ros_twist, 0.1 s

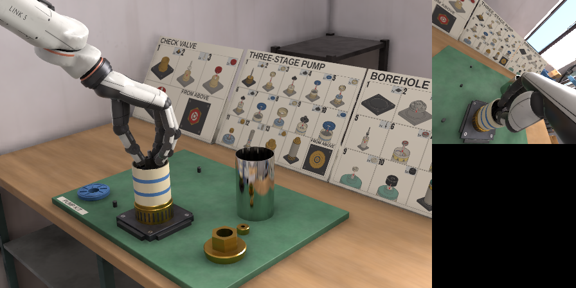R 565 136 171, -1 -11 -99, 94 -35 3, 12, tips 22 50 176, 30 82 178, 6 84 178, -18 79 173, -39 81 155. Base. Camera -61 -712 594, 65 67 -36, 71 -71 -4

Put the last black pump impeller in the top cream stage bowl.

twist: {linear: {x: 0.000, y: 0.000, z: 0.000}, angular: {x: 0.00, y: 0.00, z: 0.00}}
gripper: {position: 0.000}
thumb: {thumb_x: 0.000, thumb_y: -0.037, thumb_z: 0.016}
index: {index_x: 0.000, index_y: 0.000, index_z: 0.000}
middle: {middle_x: -0.006, middle_y: 0.015, middle_z: 0.011}
ring: {ring_x: 0.000, ring_y: 0.000, ring_z: 0.000}
little: {little_x: 0.000, little_y: 0.000, little_z: 0.000}
cmd_vel: {linear: {x: 0.000, y: 0.000}, angular: {z: 0.00}}
